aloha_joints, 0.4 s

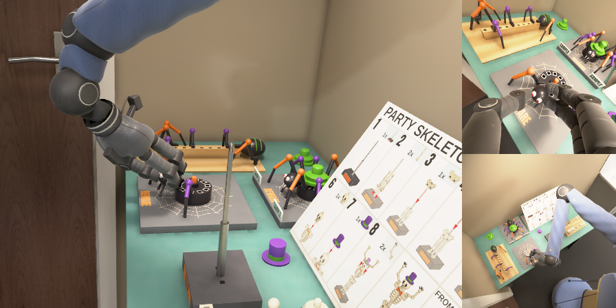R joints 86 36 -127 128 -67 -69 -100, 644 -210 869, 68 -9 -73, 12 -96 24, 22, tips 0 -24 176, 15 22 178, -15 20 178. Torso joints 811. Base. Camera 20 -826 1276, 75 55 -37, 61 -79 8
[1.498, 0.631, -2.209, 2.241, -1.177, -1.201, -1.748, 0.15, 0.000, -0.024, 0.176, 0.015, 0.022, 0.178, -0.015, 0.020, 0.178, 0.811, 0.000, 0.000, 0.000]

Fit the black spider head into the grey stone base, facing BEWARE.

[1.492, 0.631, -2.212, 2.234, -1.159, -1.206, -1.766, 0.05, 0.000, -0.018, 0.175, 0.015, 0.016, 0.176, -0.015, 0.016, 0.176, 0.811, 0.000, 0.000, 0.000]
